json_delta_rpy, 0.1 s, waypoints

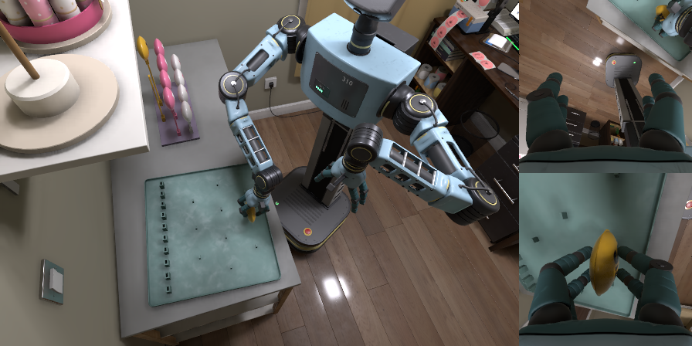R 475 2 84, 22 -13 -97, -82 52 -26, 30, tips 19 -23 130, 19 23 130, -19 24 130, -19 -23 130. L 345 224 380, 0 0 -100, 0 -100 0, 112, tips 19 66 131, 19 -66 131, -19 -66 131, -19 66 131. Base. Camera 817 348 1157, -38 -35 -86, -72 70 3

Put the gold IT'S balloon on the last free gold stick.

{"right": {"position": {"x": 0.1, "y": -0.2, "z": 0.5}, "rotation": {"roll": -0.6, "pitch": 0.0, "yaw": 0.0}, "grip": 0.13, "thumb": {"thumb_x": 0.0, "thumb_y": 5.0, "thumb_z": -1.9}, "index": {"index_x": 0.0, "index_y": -10.4, "index_z": -2.8}, "middle": {"middle_x": 0.0, "middle_y": -10.4, "middle_z": -2.8}, "ring": {"ring_x": 0.0, "ring_y": 10.9, "ring_z": -3.1}}, "left": {"position": {"x": 0.1, "y": 0.2, "z": -0.1}, "rotation": {"roll": 0.1, "pitch": -0.1, "yaw": 0.0}}, "base": {"forward": 0.0, "left": -0.2, "turn_left": 0.0}}
